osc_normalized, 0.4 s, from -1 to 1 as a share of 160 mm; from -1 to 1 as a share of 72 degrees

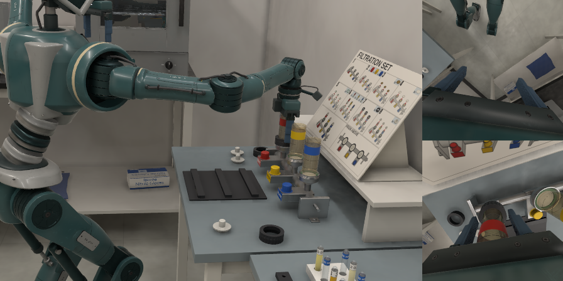R 544 -462 888, 0 0 -100, -65 -76 0, 66. L 308 185 1120, 0 0 -100, 0 100 0, 110. Base. Camera -724 -1324 1391, 69 64 -33, 69 -72 5

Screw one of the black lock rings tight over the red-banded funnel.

[-0.001, 0.001, 0.004, 0.000, 0.001, 0.657, -0.21, 0.000, 0.000, 0.000, 0.000, 0.000, 0.000, -1.00, 0.000, 0.000, 0.000]
